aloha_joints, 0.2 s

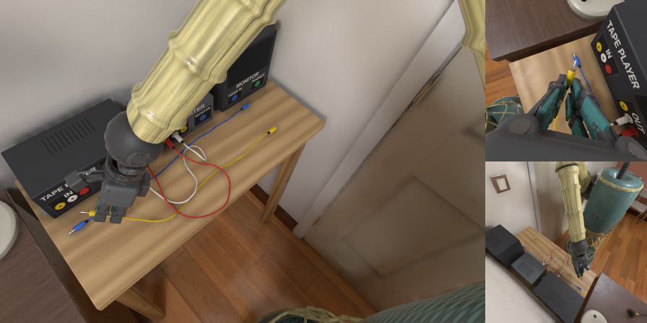R joints 133 2 37 113 -46 -14 12, 649 147 86, 15 38 -91, 81 -57 -11, 10. Torso joints 575. Camera 326 152 679, 34 -42 -84, -68 -73 9
[2.330, 0.041, 0.646, 1.974, -0.807, -0.242, 0.211, 0.09, 0.575]

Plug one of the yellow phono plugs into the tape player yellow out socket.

[2.388, -0.016, 0.581, 2.000, -0.742, -0.174, 0.330, 0.00, 0.575]
